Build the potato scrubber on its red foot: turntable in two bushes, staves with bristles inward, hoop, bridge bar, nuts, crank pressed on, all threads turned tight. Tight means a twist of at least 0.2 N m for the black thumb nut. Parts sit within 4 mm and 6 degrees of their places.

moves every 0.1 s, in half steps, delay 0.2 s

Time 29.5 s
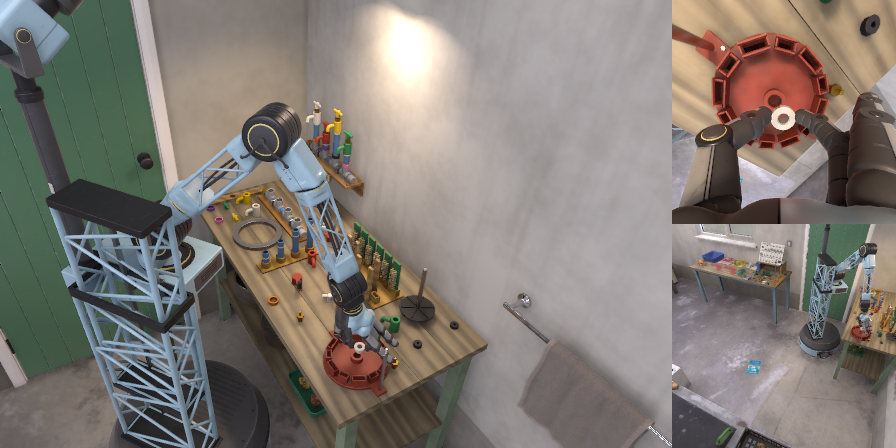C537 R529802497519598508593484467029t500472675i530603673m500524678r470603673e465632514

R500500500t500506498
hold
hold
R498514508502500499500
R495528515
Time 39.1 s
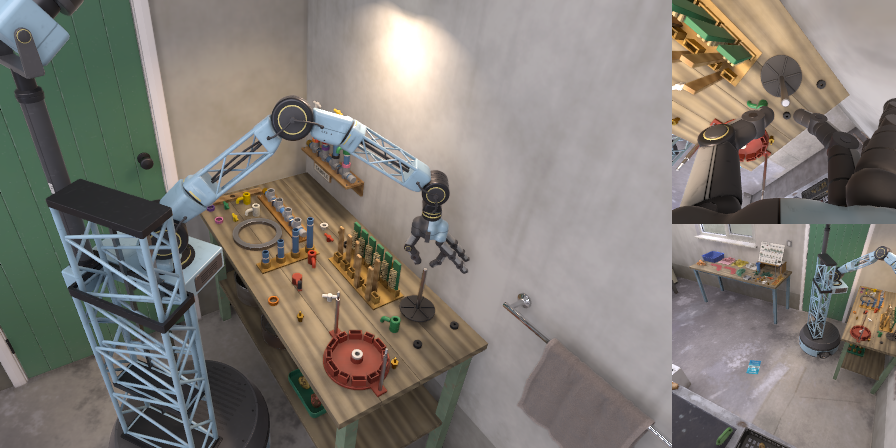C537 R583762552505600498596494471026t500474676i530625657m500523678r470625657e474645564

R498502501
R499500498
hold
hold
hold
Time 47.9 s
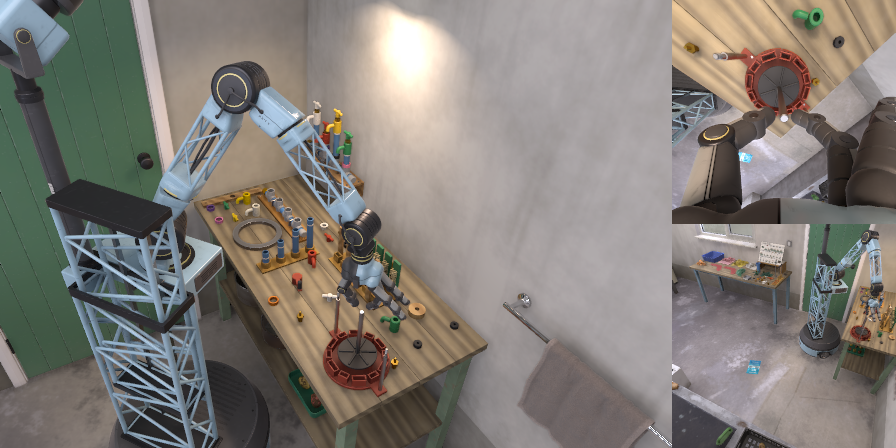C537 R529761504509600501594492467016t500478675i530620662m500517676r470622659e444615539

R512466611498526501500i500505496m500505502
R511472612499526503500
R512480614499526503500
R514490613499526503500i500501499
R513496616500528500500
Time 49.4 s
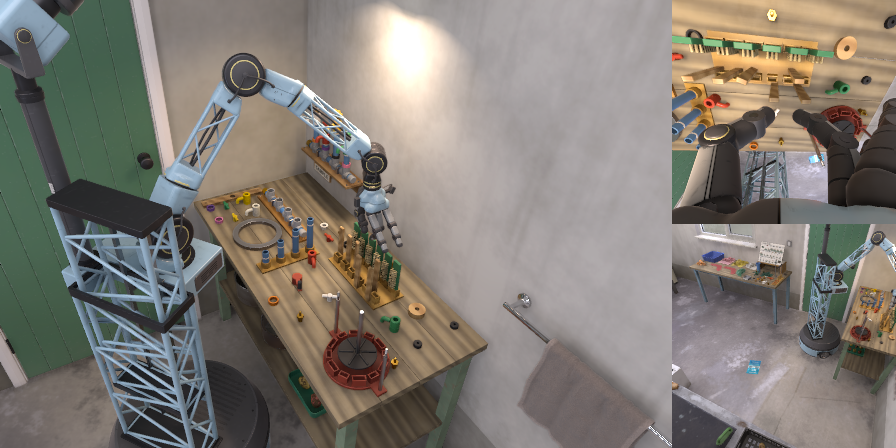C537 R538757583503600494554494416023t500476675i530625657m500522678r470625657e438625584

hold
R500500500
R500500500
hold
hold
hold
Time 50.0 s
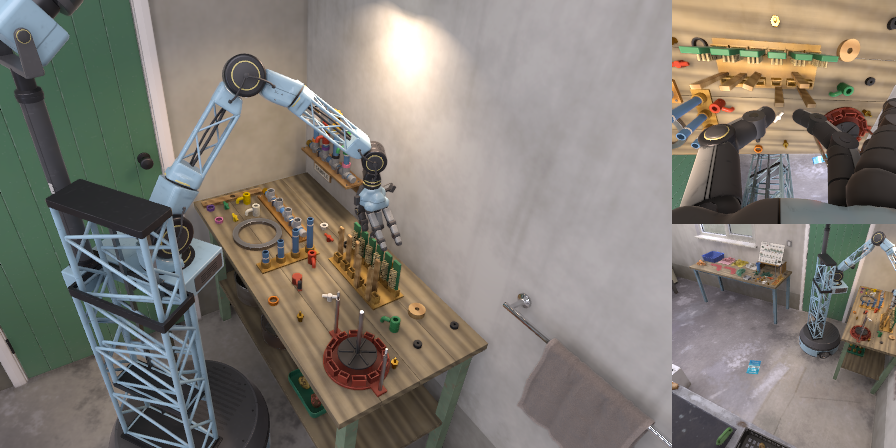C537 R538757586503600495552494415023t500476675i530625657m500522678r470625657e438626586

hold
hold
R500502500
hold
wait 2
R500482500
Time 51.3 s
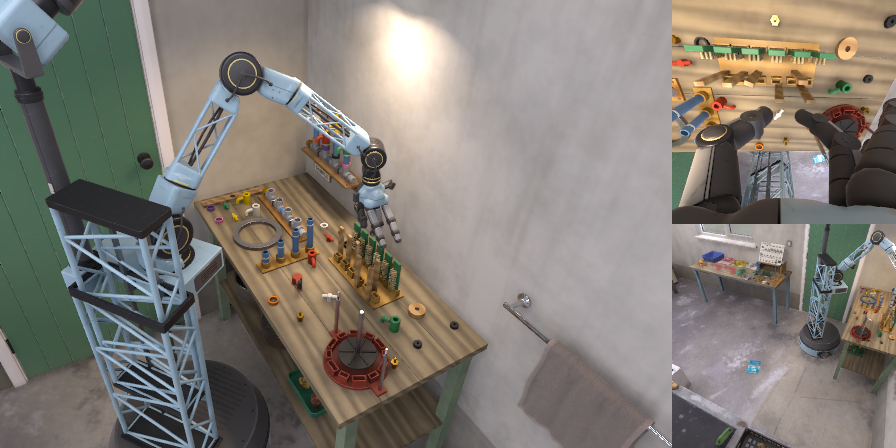C537 R537754585503600495552494415030t500472675i530625657m500526678r470625657e436624585

R476590489500502500500
R485572491
R493550497
R498524501
R500510500
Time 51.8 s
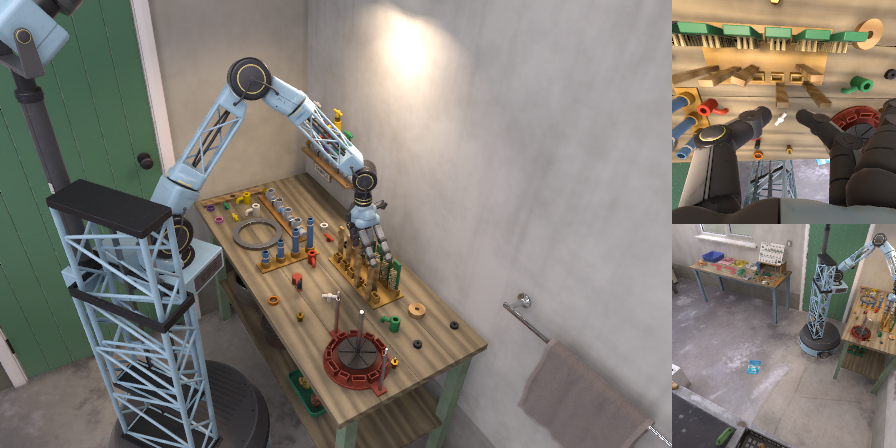C537 R531774583503600495551494414033t500471675i530625657m500527678r470625657e442629588

hold
hold
hold
R499516498500498500500
R498532497500496500500
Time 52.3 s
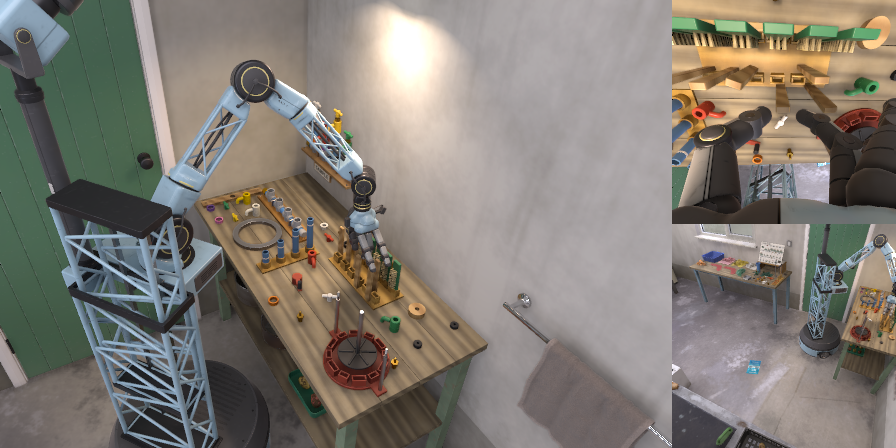C537 R531777583503600495551494414033t500471675i530625657m500527678r470625657e443630589

R499540498500496500500
R500532500t500501500m500499500
R500520500t500504500m500495500
R500510500
R500504500t500504500m500495500
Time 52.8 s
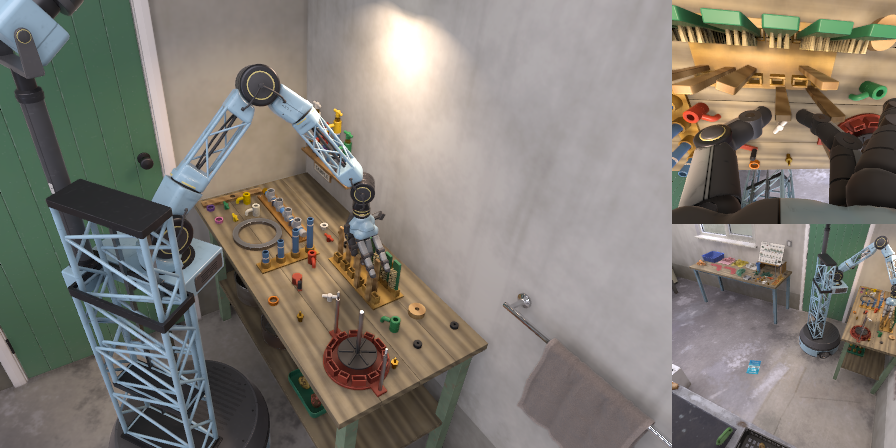C537 R531784582503600495553494415032t500471675i530625657m500527678r470625657e446633590

Rt500504500m500495500
Rt500504500m500495500
Rm500495500
Rt500499500m500499499
Rt500510496i500496503m500484493r500498502
Rt500520491i500493506m500469484r500494505
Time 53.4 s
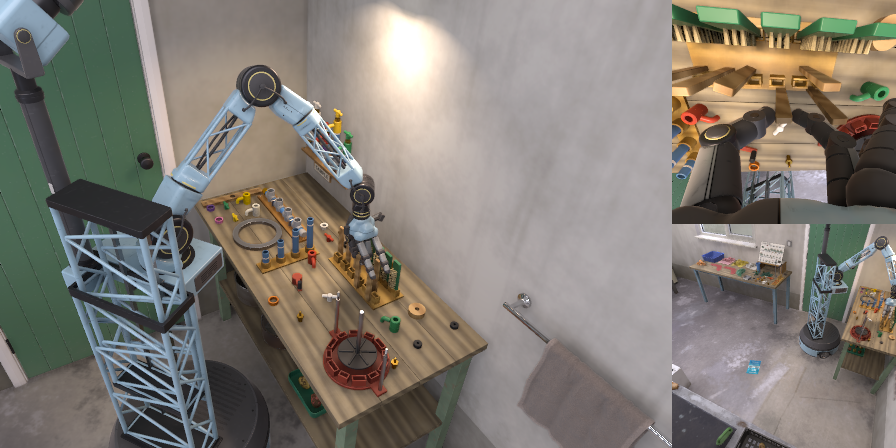C537 R531785582503600495553494415020t500476676i530625657m500520678r470625657e447634590

Rt500528487i500493506m500460477r500491507
Ri500492506r500492507
R500490500i500492506m500461478r500492506
R500470500i500492506r500492506
R498448494500504500500i500492505r500492505
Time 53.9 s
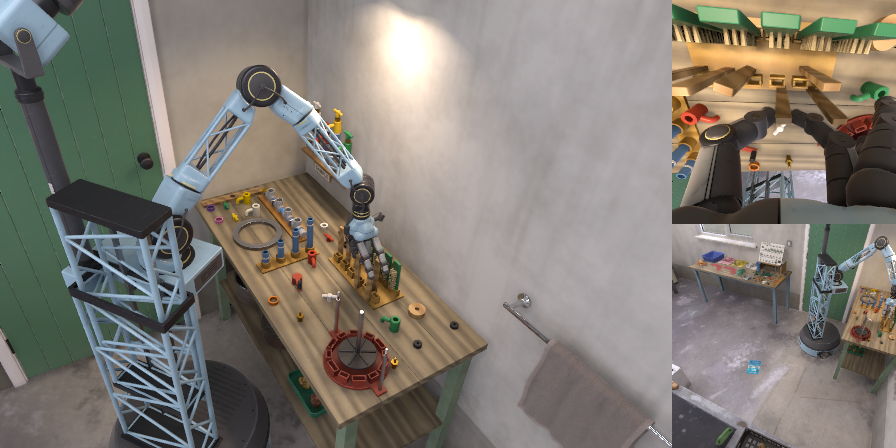C537 R531785582503600495553494415015t500478674i530617663m500517677r470617663e447634590

R495432482500512500500i500492505r500492505
R490424463500526500500i500492505r500492505
R486420442500540500500i500492505r500492504
R485420429500550500500
R484420424499554503500
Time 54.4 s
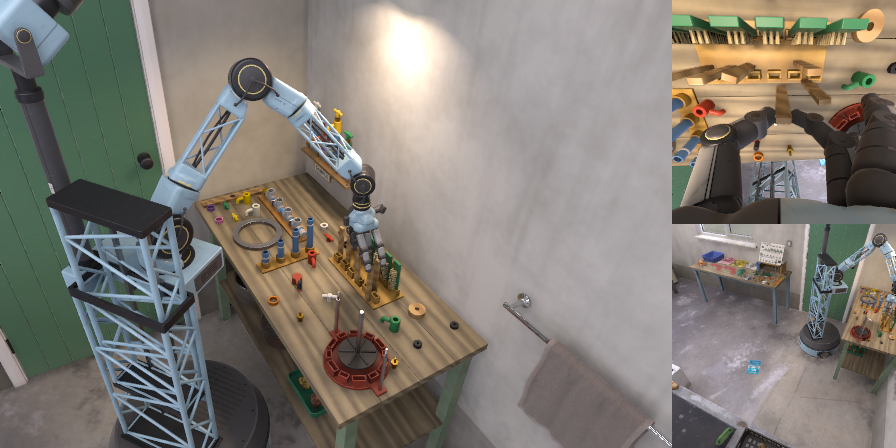C537 R530773579503600495545494411015t500478674i530605671m500517677r470605671e440628587

R483422423499554503500r500495502
R482424421498556501500
R481426415498558501500
R481432412499562503500
R481440408499564503500
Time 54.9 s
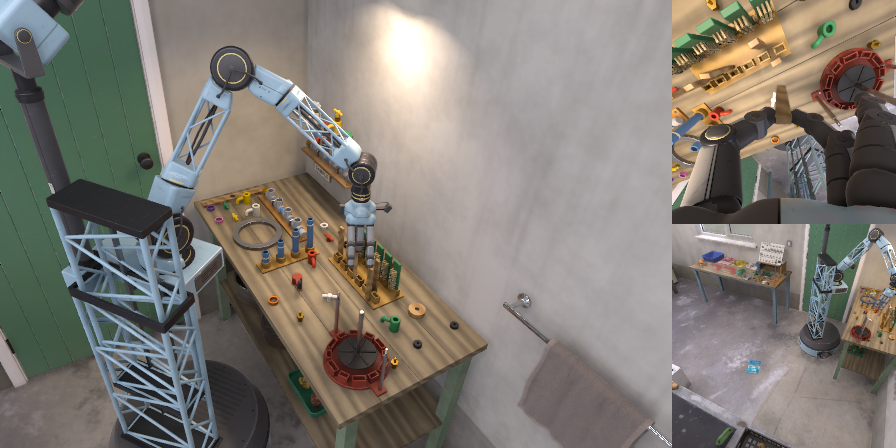C537 R526753560501600494501494400015t500478674i530599675m500517677r470597675e431619581

R480448403498568501500
R478456400498570501500
R477468398498572501500
R480490406498566501500
R483514418498556501500
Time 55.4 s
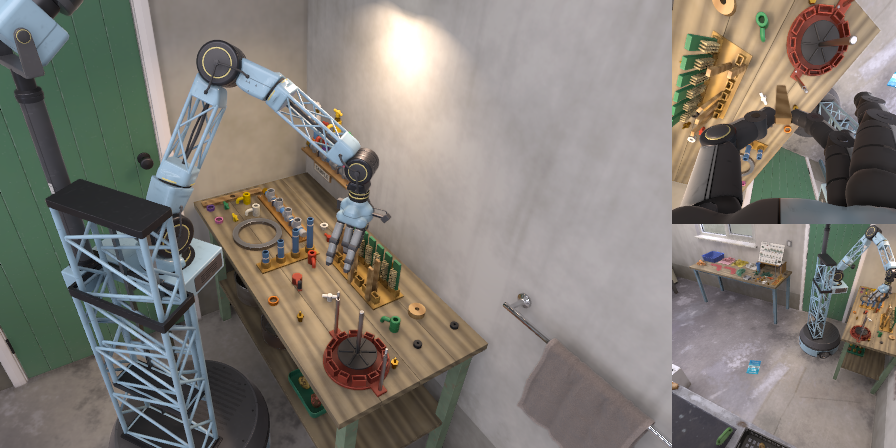C537 R520738537497600495447495415015t500478674i530599675m500517677r470596676e426615575

R487546439498542501500
R492576462500526500500
R495600482500514500500
R500608493
R500610500
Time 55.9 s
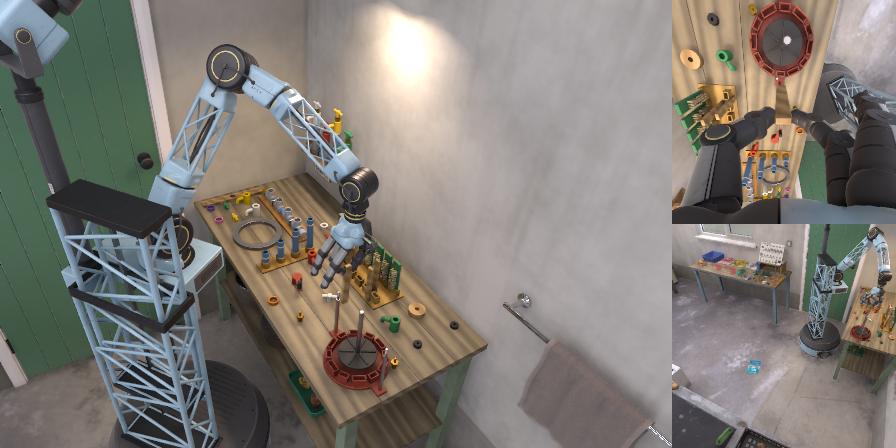C537 R516744519495600497416494446015t500478674i530599675m500517677r470596676e435619576

R500604500
R498588501
R498564501
R498538501
R500516500
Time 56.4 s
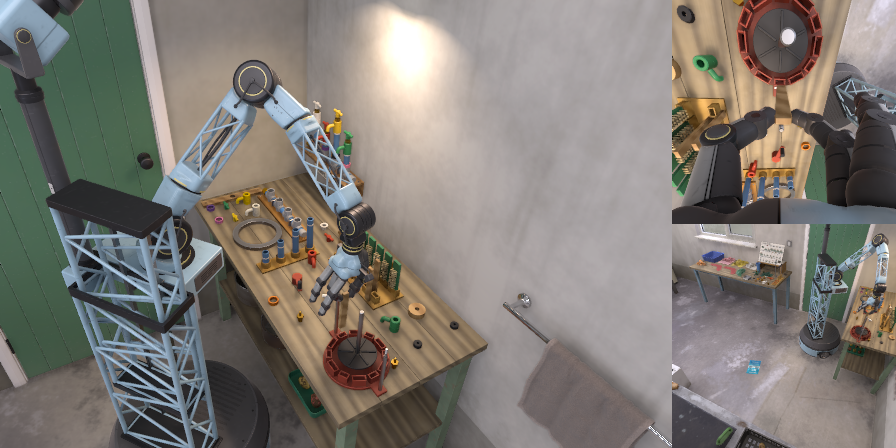C537 R516771518494600497415494448015t500478674i530599675m500517677r470595676e450629578

R500504500
R500500500
hold
hold
R500502500
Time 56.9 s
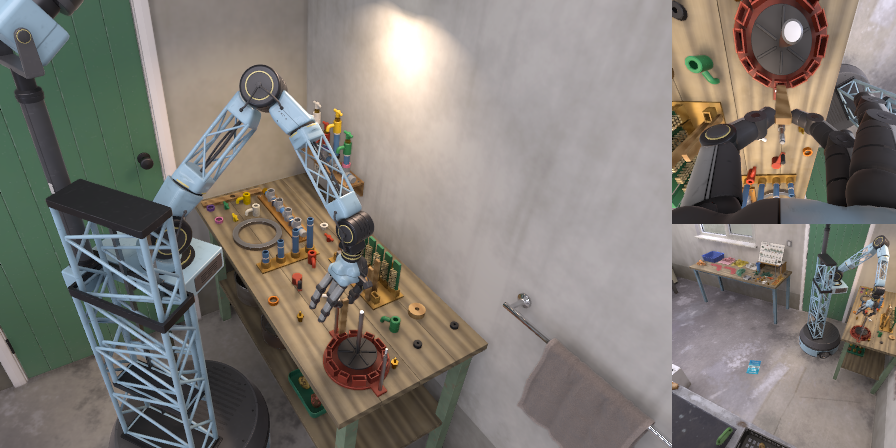C537 R516776518495600497415494448015t500478674i530599675m500517677r470595676e453632578

R499506498m500462479r500499501
R499510498501500497500
R499512498
R499512498501500497500
R500512500
R500512500
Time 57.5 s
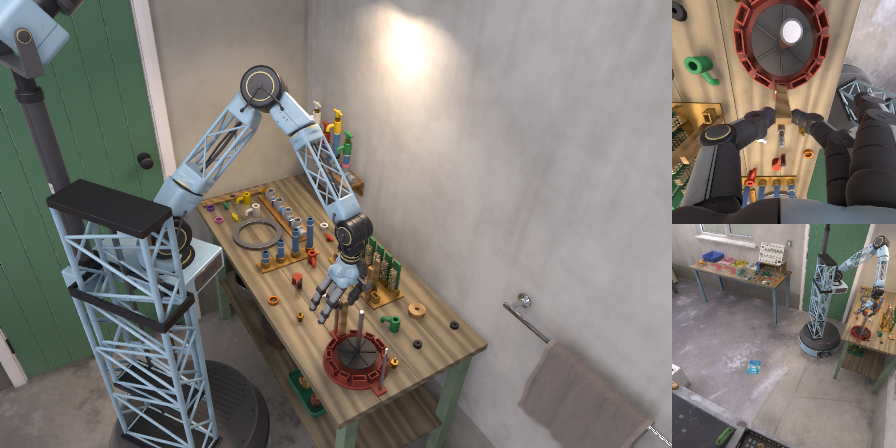C537 R516778518496600497414495448015t500478674i530599675m500517677r470595677e454632577

R500512500
R500512500
R500512500
R500512500
R498512501
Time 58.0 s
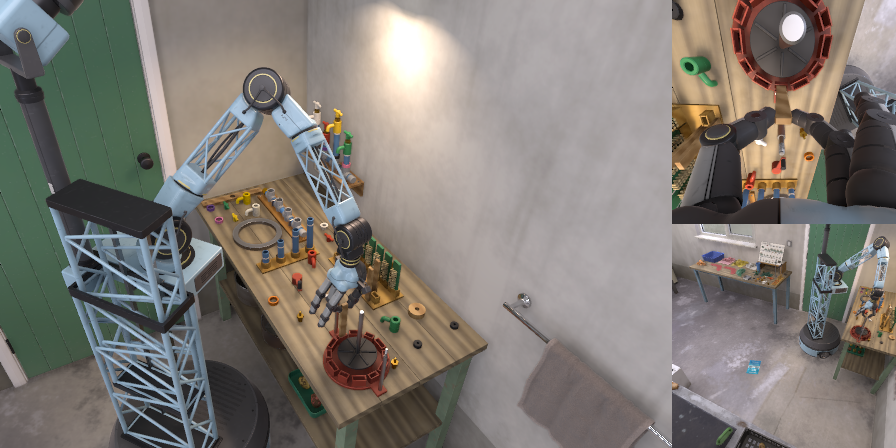C537 R516781518497600497415496448015t500478674i530599675m500517677r470595677e455633577

R498512501t500525489m500463481
R500510500t500512496m500481493
R500506500t500499500m500499500
Rm500500499
R500500500m500500499
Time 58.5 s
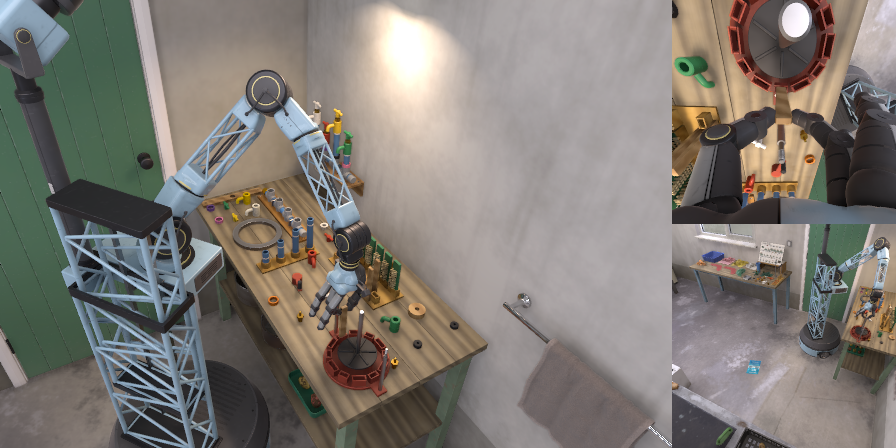C537 R516784518497600497415496448016t500478674i530599675m500518677r470595677e457634577

Rt500500499m500500499
Rt500499500m500501500
Rt500498500m500502500
Rt500498500
hold
R500496500i500510494m500502500r500511494
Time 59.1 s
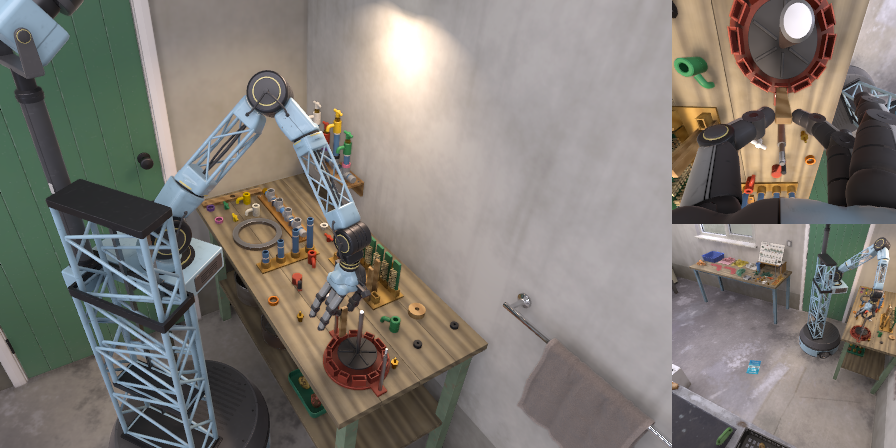C537 R516784518497600497415496448022t500475675i530599675m500521677r470595677e457635577

R500478500t500499501i500515491m500503501r500517491
R500456500t500499501i500515490m500503501r500521487
R499430503t500499501i500513491r500516489
R503420508t500501500i500513489m500499500r500515488
R510430522t500501500m500499500r500510492
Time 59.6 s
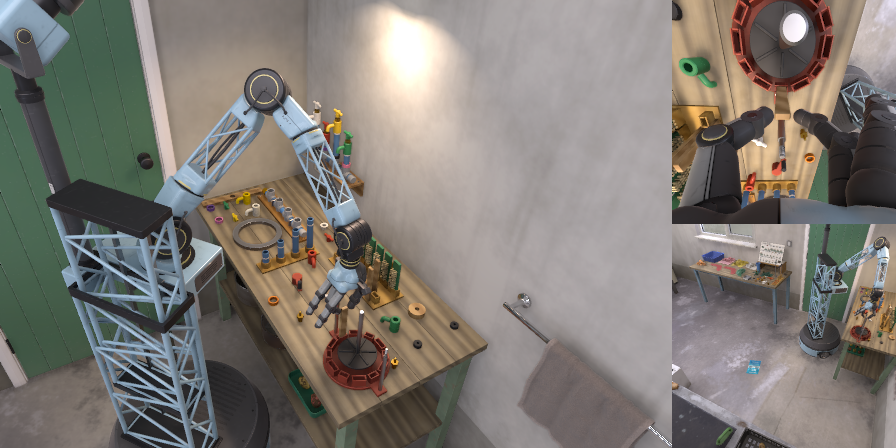C537 R516780518497600497415496448027t500473675i530612667m500524678r470610669e455633577

R518454543t500507498i500503497m500488496r500503497
R531480570t500501500i500502498m500499500r500502498
R540498591t500502500m500497500r500500499
R544508600t500511497i500497503m500485495r500497503e501532557
R545510602501500502500t500500501i500501499m500501501r500501499
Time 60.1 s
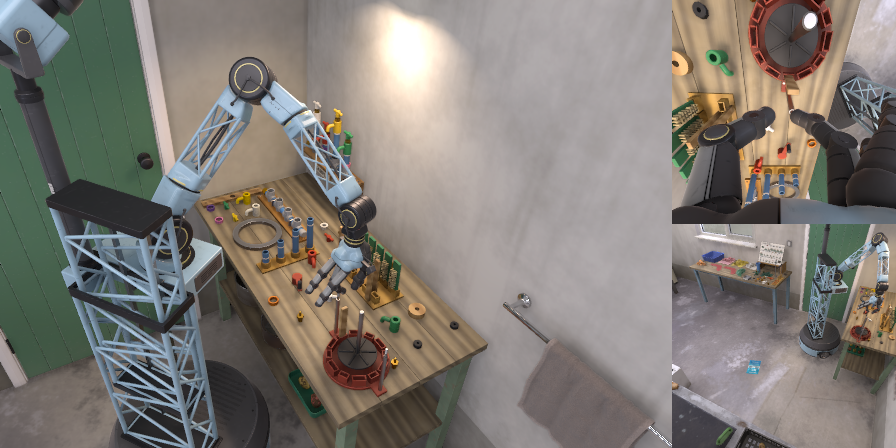C537 R520766526497600497415496448018t500477675i530623658m500518676r470623658e446628581

R545508602t500503499i500500501m500497499r500501500
R546508601t500496502i500502498m500510504r500502498
R545506599500500500500t500497501m500506502
R545508602
R545508602
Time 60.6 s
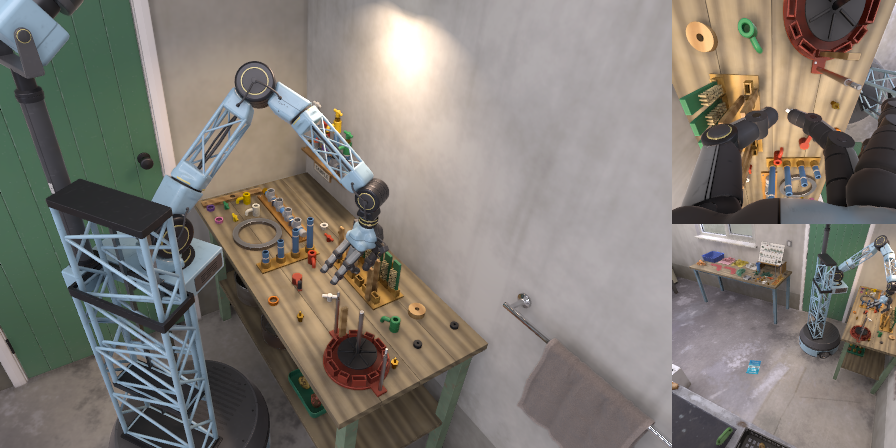C537 R531768551496600497414495448012t500480675i530623658m500516676r470624657e446636594

R545508602
R545508599
R545506599
R543508599501498502500
R540508591
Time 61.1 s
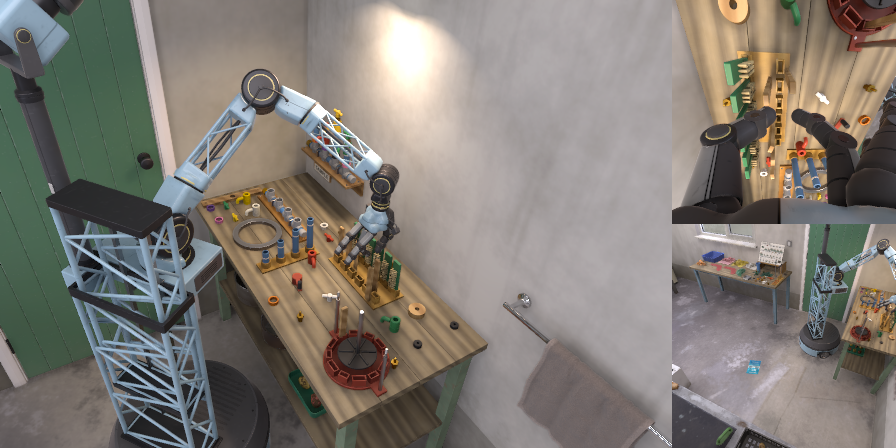C537 R543770576495600496414494449020t500477676i530624657m500521678r470624657e447645605

R533514569
R523518547
R510528522
R504530509
R500522500
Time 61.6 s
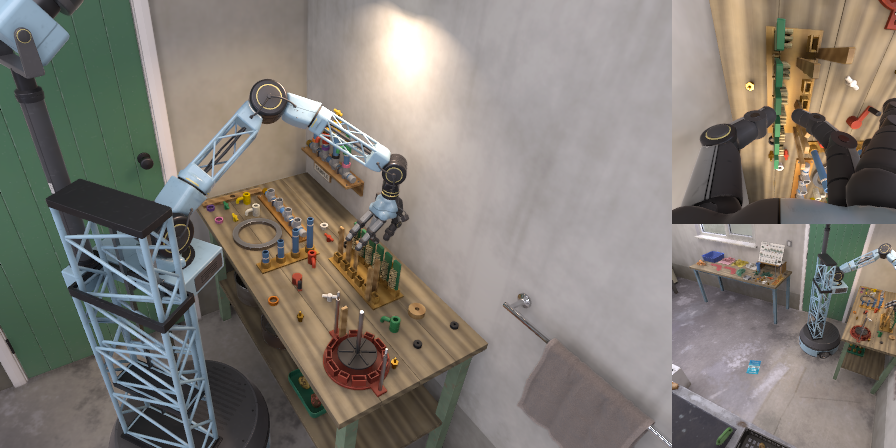C537 R552773596494600496415493448020t500477676i530624657m500521678r470624657e451655611

R499510498
R499502498
hold
hold
R500502500
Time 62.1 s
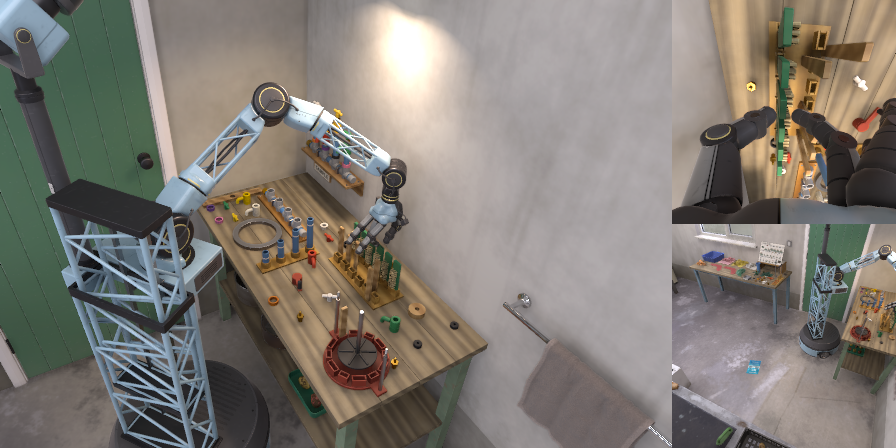C537 R552777597495600497415494448020t500477676i530624657m500521678r470624657e452657611

R498516501500498500500
R497532499500496500500
R497538499500496500500
R500532500t500501500m500498500
R498520501t500504500m500495500
R500512500
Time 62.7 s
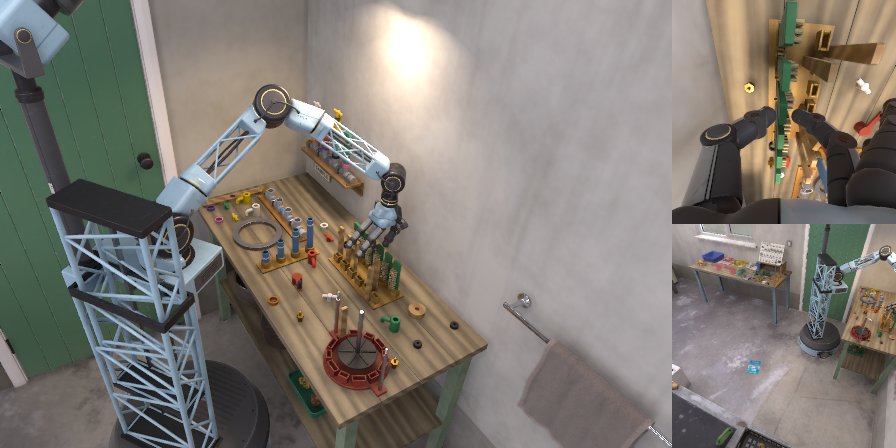C537 R552782597495600496416494446020t500477676i530624657m500521678r470624657e453659612

Rt500504500m500495500
Rt500504500m500495500
Rt500504500m500495500
Rt500504500m500495500
Rt500504499i500500501m500492497r500499501
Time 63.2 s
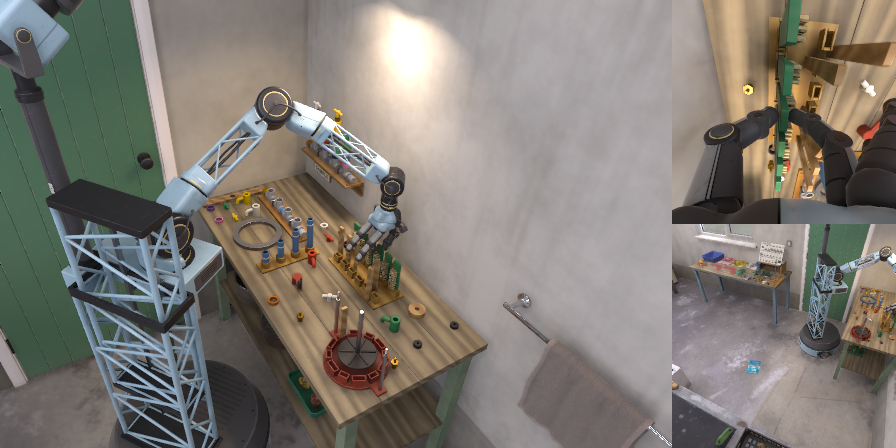C537 R552785597495600497416494446010t500481676i530624657m500515678r470624657e454661612

Rt500514494i500495505m500476488r500495504
Rt500524487i500493506m500463477r500493506
Rt500527485i500491508m500460474r500492506
Rt500527486i500492507m500460475r500492506
R500488500i500492506m500460475r500492506
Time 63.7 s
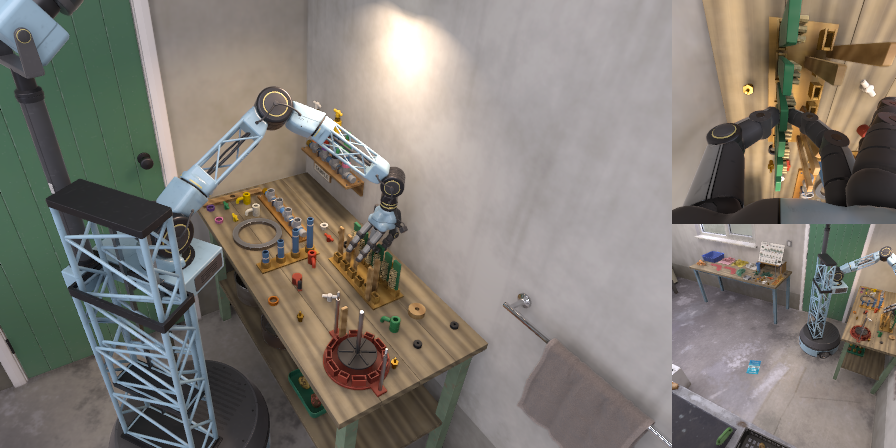C537 R552785597495600497416494446003t500484675i530619662m500511677r470619661e454661612

R500468500i500493505r500492505
R494450494500496500500i500495503r500492505e481474496
R484442486500488500500r500492505e475462490
R467442471500474500500i500501499r500492505e466444481
R449444450500460500500r500492504e458426468
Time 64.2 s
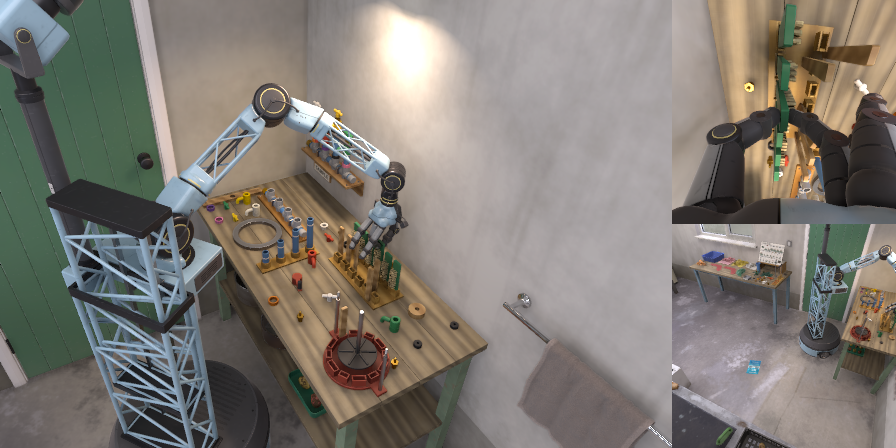C537 R551779597495600496417494445003t500485675i530605672m500511677r470607669e453658612

R433448434500448500500r500491504e451414458
R425450429500442500500e446412449
R425448429498440501500
R427448428498442501500
R431446423498442501500
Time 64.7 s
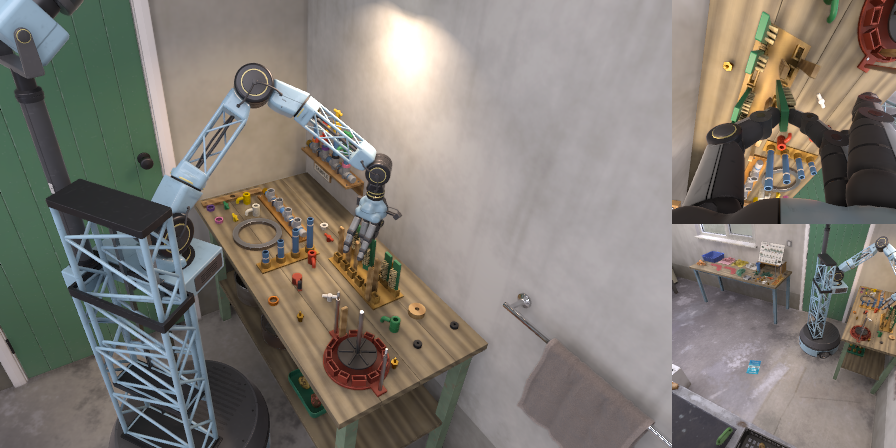C537 R537766583497600496445495417003t500485675i530603674m500511677r470596675e442639603

R435446418498440501500
R441444417498438501500
R446446413498438501500
R455446408498440501500
R461446406498440501500
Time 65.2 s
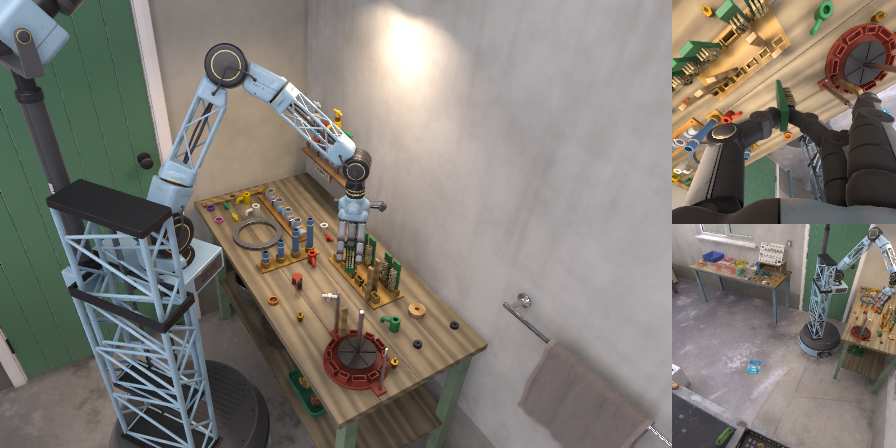C537 R520752563500600495494495400003t500485675i530603674m500511677r470595675e427619584

R469446404498440501500
R475446402498440501500
R482446399498440501500
R484448398498442501500
R487452399498442501500
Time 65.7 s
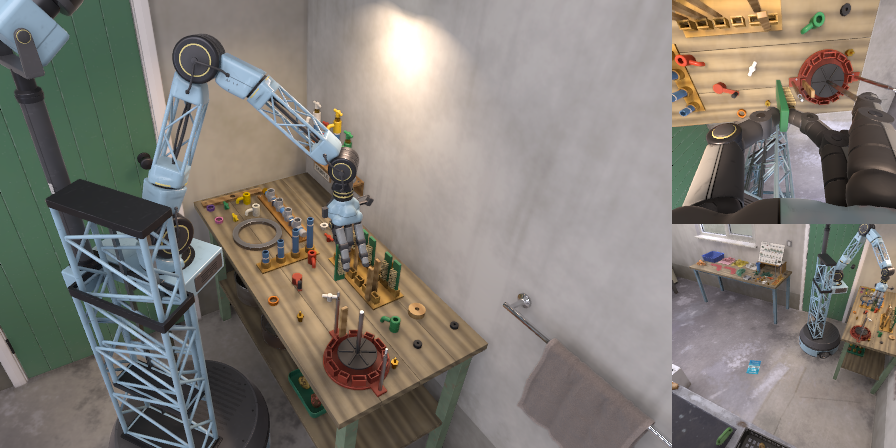C537 R512739539503600495546494411003t500485675i530602674m500511677r470595675e416606560

R489458398498442501500
R491476408498448501500
R493506426500458500500
R496544450500470500500
R498580471498484501500
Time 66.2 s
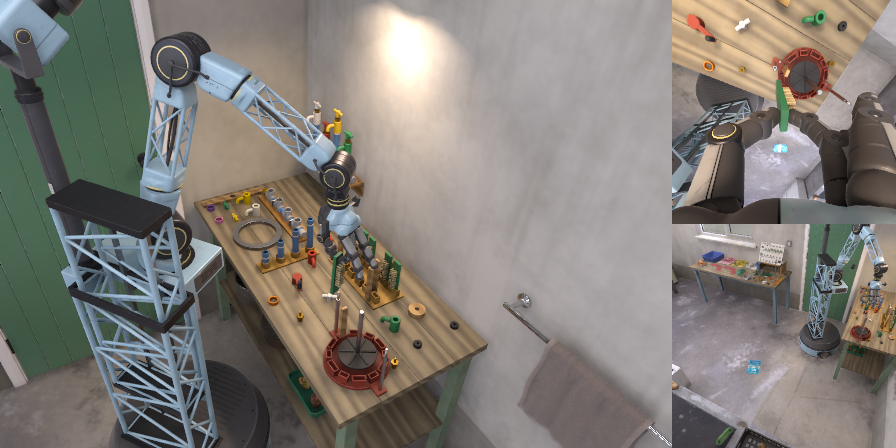C537 R509730515505600497582494443003t500485675i530602674m500511677r470595675e409602544

R500602488497494499500
R499608498
R499594498
R498568501
R501540502
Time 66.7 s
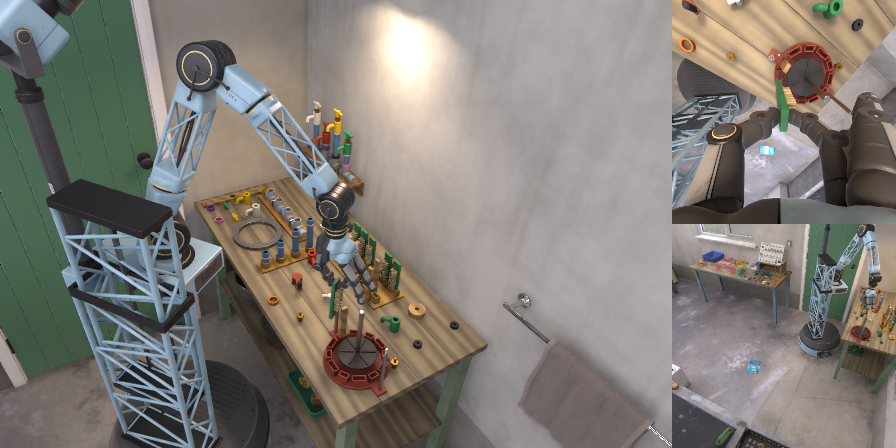C537 R508751510505600497588494452003t500485675i530602674m500511677r470595675e423606547

R498518501
hold
hold
hold
hold
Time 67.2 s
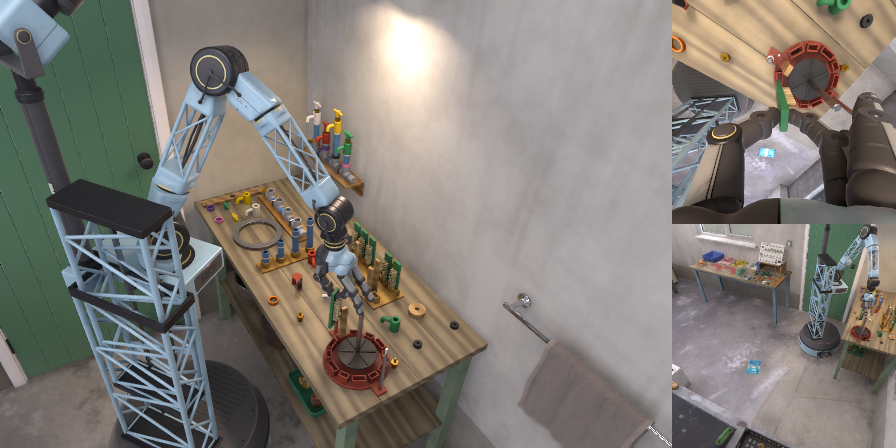C537 R508759510505600497587494452003t500485675i530602674m500511677r470595675e430609549

R500520500498500497500
R501544502496502493500
R501566502
R500572500
R499566498499500498500
R500550500
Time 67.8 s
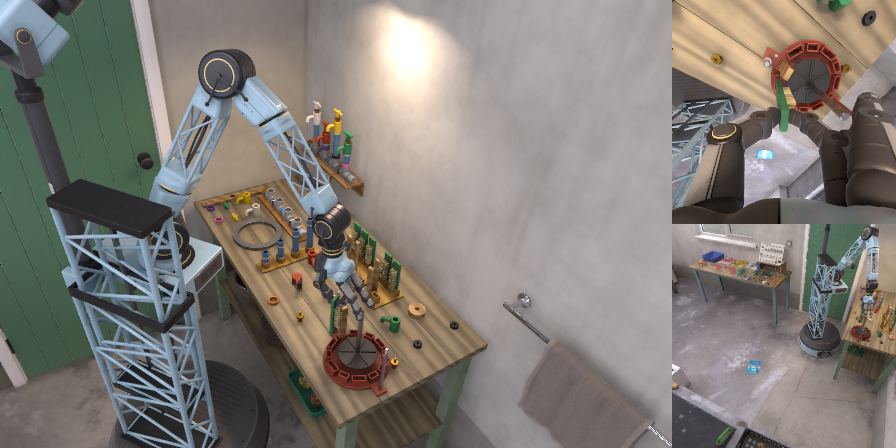C537 R508768510508600495587491451003t500485675i530602674m500511677r470595675e434611550

R498528501
R498510501500500500500
hold
hold
hold
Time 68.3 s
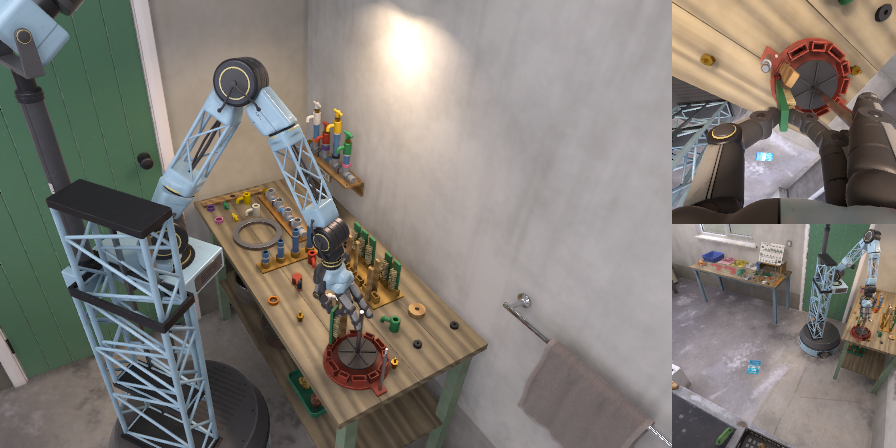C537 R508777510508599494587490451003t500485675i530602674m500511677r470595675e443616550

R500502500
R498506501
R498510501
R500512500
R500512500
R500512500
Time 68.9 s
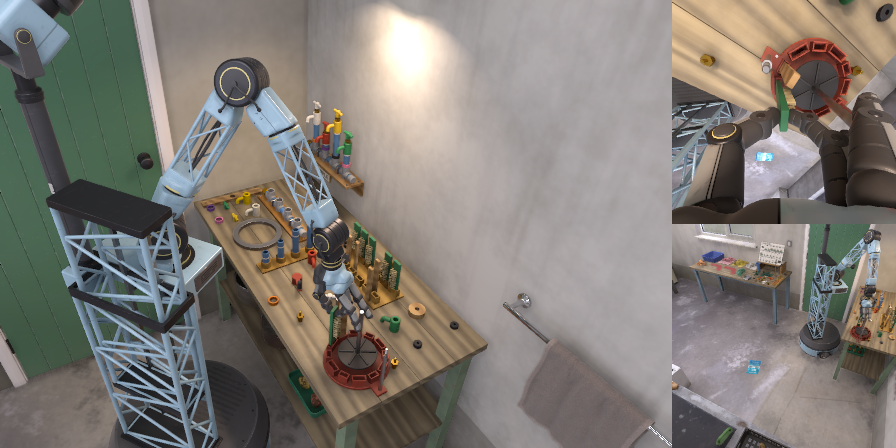C537 R508778510508599494587490451003t500485675i530602674m500511677r470595675e443616549

R500512500
R500512500
R500512500
R500512500
R500512500
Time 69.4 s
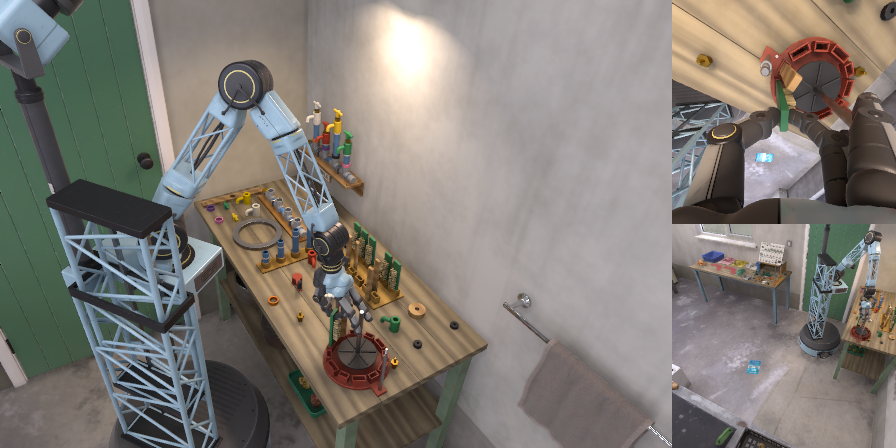C537 R508781510508599494587490451003t500485675i530602674m500511677r470595675e446618549

R500512500t500519491i500504498m500470484
R500508500t500506498i500501499m500491497
R498506501t500499500i500501500m500500501
Ri500499501m500500499
Rt500499499i500496503m500500499
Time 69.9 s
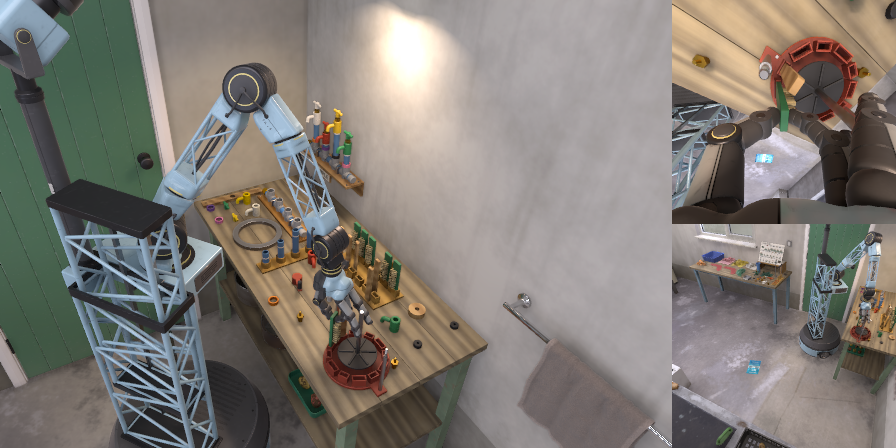C537 R508784510508599494587490451004t500484675i530604673m500512678r470595675e448619548

Rm500500499
Rt500497500i500504498m500504500r500505498
Rt500496500m500505499
Rt500496500
Rt500498500i500509494m500503500r500513493
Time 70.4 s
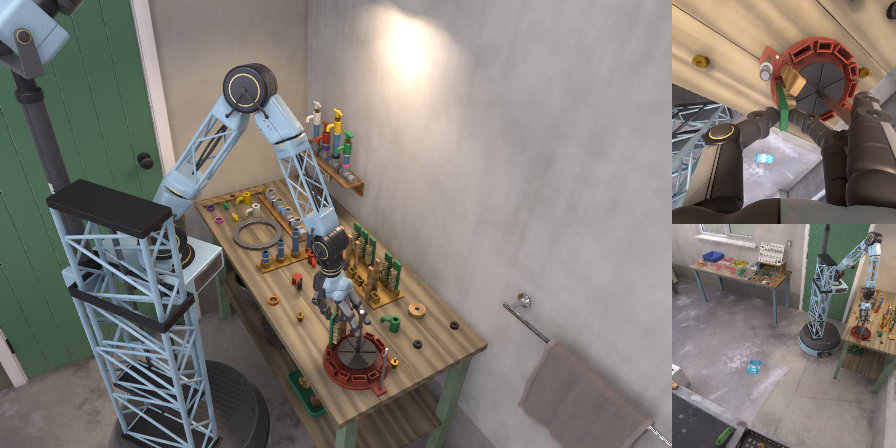C537 R508785510509599494587490451009t500482675i530599676m500514678r470596675e448619548

Ri500515490r500518489
R500492500t500500501i500512491r500518488
R500474500i500507494r500513490
R500448500i500510492r500509493
R501422502i500509493
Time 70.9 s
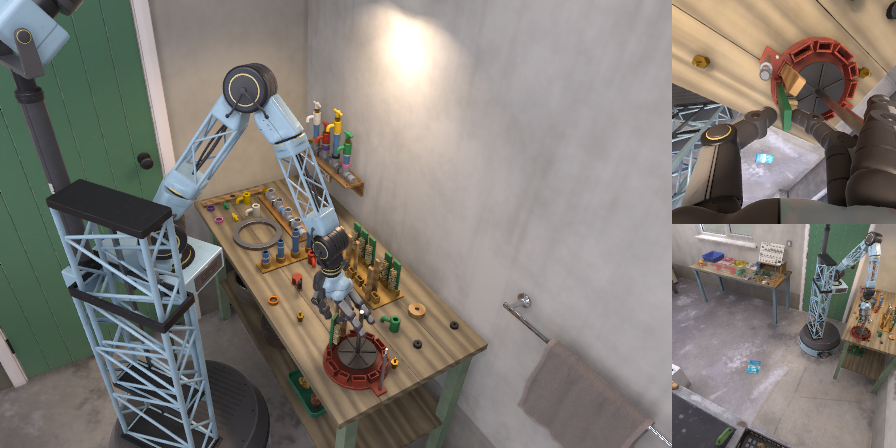C537 R508784510509599494587490451017t500478675i530614666m500519678r470615665e448619548

R507414510500502500500t500497500m500504500
R518424531501506502500t500493500m500507500r500501499
R531442556501512502500t500493500i500501499m500507500
R546460578499516503500
R552470591499518503500
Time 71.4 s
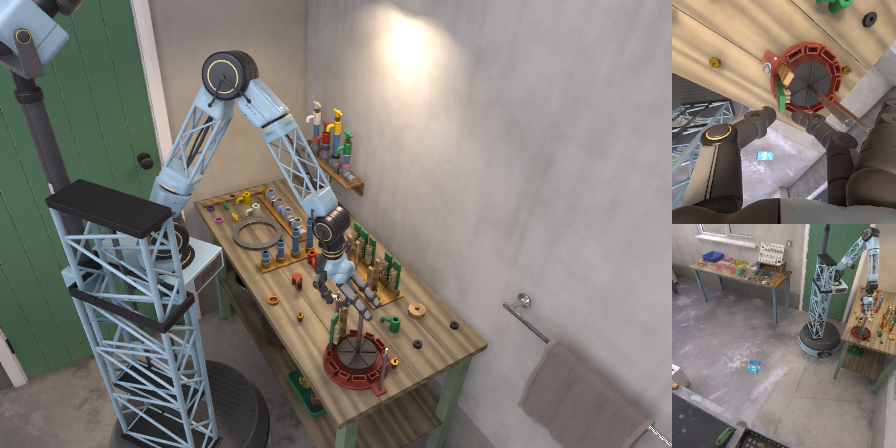C537 R510767512509599495586490450022t500476676i530624658m500522678r470624658e435612551

R556478597501518502500
R558484596501518502500
R556492597503520501500
R557502599503520501500
R556512597503520501500e529540567
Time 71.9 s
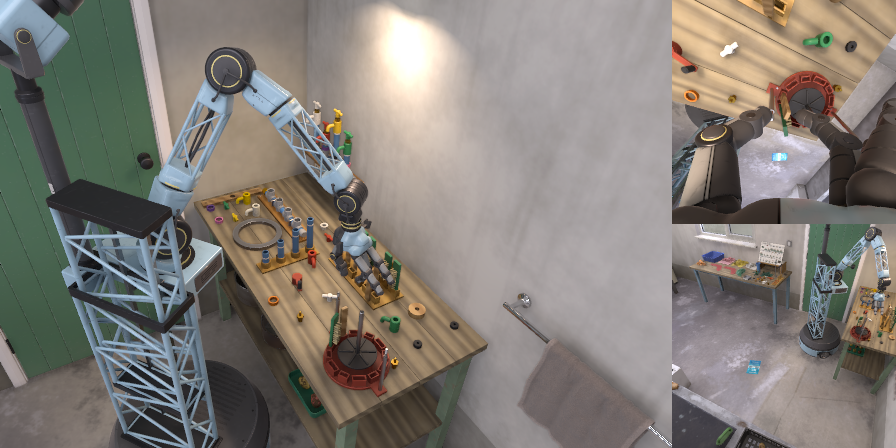C537 R523759534506600494577491437032t500471676i530624657m500526678r470625657e434615565

R555520596503518501500
R555530596503518501500
R553536592503518501500
R553540589502518499500
R547540584502516499500
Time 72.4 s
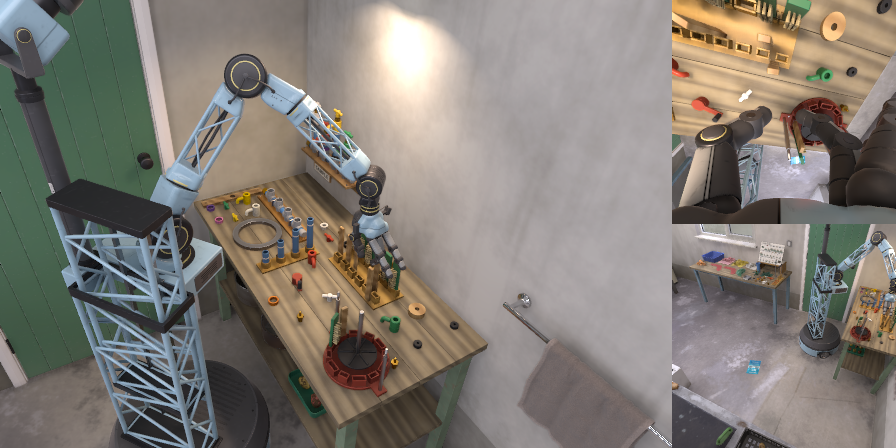C537 R536763558504600494566493425032t500471676i530624657m500526678r470625657e442625582

R539538568502512499500
R527536545502508499500
R513538520502504499500
R503534505
R500520500
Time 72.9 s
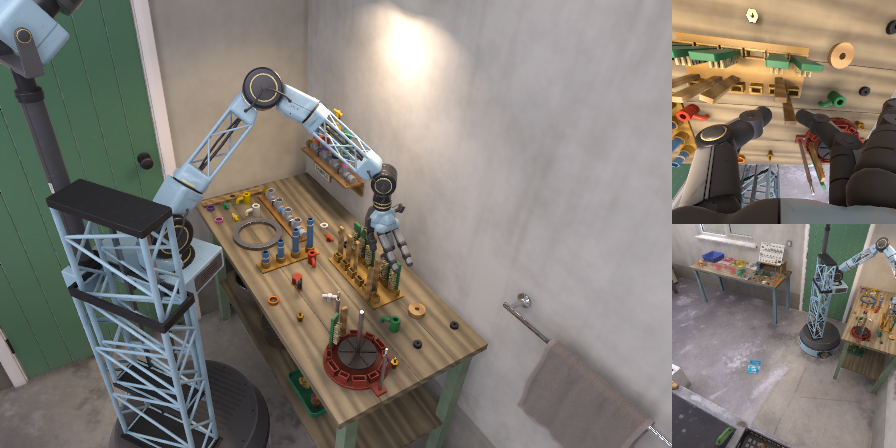C537 R547773577503600494556494417032t500471676i530624657m500526678r470625657e450639593

R500506500502500499500
hold
R499500498
hold
hold
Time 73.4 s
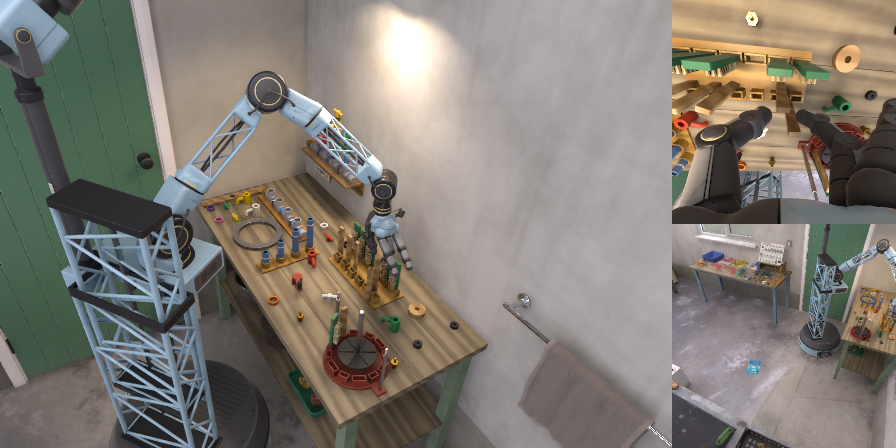C537 R548777578503600495555494417032t500471676i530624657m500526678r470625657e452641594

R499516498500504500500
R501532497500508500500
R501540497
R500532500t500502500m500499500
R497520499t500505500m500496500
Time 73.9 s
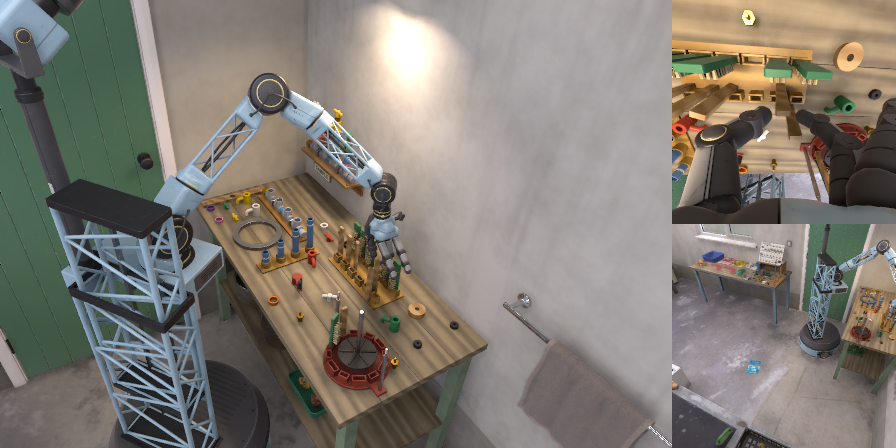C537 R548781577503600495552494415032t500471676i530624657m500526678r470625657e453642594

R498510501
R500504500t500505500m500496500
Rt500505500m500496500
Rt500505500m500496500
Rt500505500m500496500
